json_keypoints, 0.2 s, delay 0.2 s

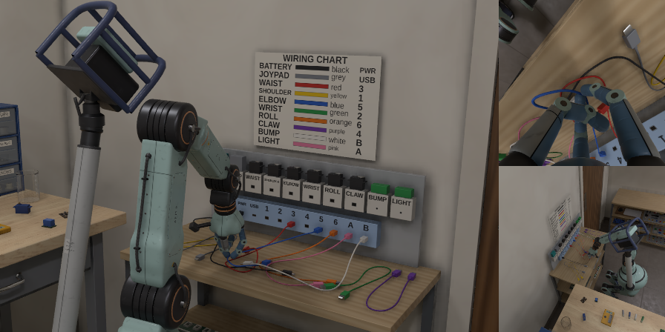R 377 72 43, 28 8 -96, 92 27 29, 13, tips 0 28 101, 8 2 145, -8 1 145. Base. Camera -941 -800 652, 83 51 -22, 53 -85 1
{"arm": {"points": [344.3, 62.7, 157.9, 362.1, 68.0, 38.2, 392.8, 76.9, 47.8], "thumb": [0.0, 28.2, 101.3], "index": [7.6, 1.9, 144.9], "middle": [-7.9, 1.5, 144.8]}, "base": [0.0, 0.0, 0.000]}

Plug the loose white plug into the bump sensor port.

{"arm": {"points": [342.6, 70.0, 138.9, 366.5, 77.3, 21.1, 384.9, 82.6, 26.8], "thumb": [0.0, 28.0, 100.5], "index": [1.0, 0.6, 141.9], "middle": [-1.0, 0.4, 141.8]}, "base": [0.2, 0.0, 0.000]}
